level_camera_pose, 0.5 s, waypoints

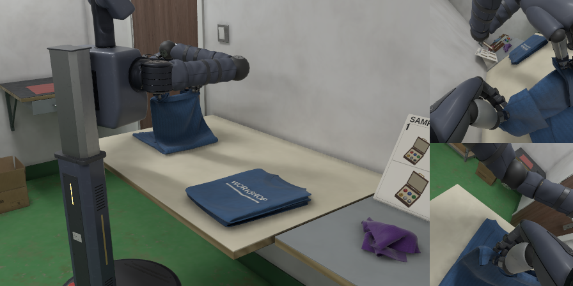R -254 462 1996, 6 100 -7, -58 9 81, 3, tips 15 32 126, 23 49 125, 3 50 126, -13 48 122, -27 49 110. L -106 461 2104, 17 96 -24, -56 29 78, 3, tips 15 -37 125, 21 -55 126, 4 -54 127, -13 -48 122, -28 -49 110. Base. Camera 1489, -1 32 95, 100 2 0
R436615749506600493442509581003t500500500i500500500m500500500r500500500l500500500 L473615776517596476444529578003t500500500i500500500m500500500r500500500l500500500 B500500500

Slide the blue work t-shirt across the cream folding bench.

R417651776513598482443522579000t502525492i497489496m501493496 L454651803519595474445532577000t502480492i500512496m501509496r500500499l500499500
